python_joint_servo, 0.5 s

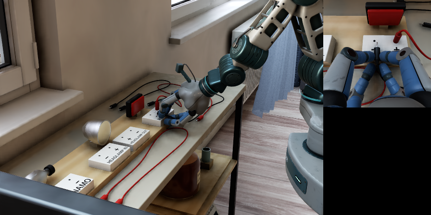R joints 93 -108 17 136 29 -12 169, 496 -216 45, 68 -31 -67, -72 -45 -52, 18, tips 0 -20 158, 20 0 158, 0 17 157, -17 0 157. Torso joints 436. Base. Camera 517 1042 576, 0 -93 -37, -100 0 0
arm.servo_j([1.630, -1.876, 0.288, 2.373, 0.498, -0.207, 2.956])
arm.gripper.move(0.018)
arm.move_thumb(0.000, -0.020, 0.158)
arm.move_index(0.020, 0.000, 0.158)
arm.move_middle(0.000, 0.017, 0.157)
arm.move_ring(-0.017, 0.000, 0.157)
torso.move(0.436)
base.move(0.000, 0.000, 0.000)

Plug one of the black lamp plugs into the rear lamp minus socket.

arm.servo_j([1.693, -1.928, 0.309, 2.336, 0.489, -0.197, 2.939])
arm.gripper.move(0.000)
arm.move_thumb(0.000, -0.014, 0.155)
arm.move_index(0.011, 0.000, 0.154)
arm.move_middle(0.000, 0.012, 0.154)
arm.move_ring(-0.012, 0.000, 0.154)
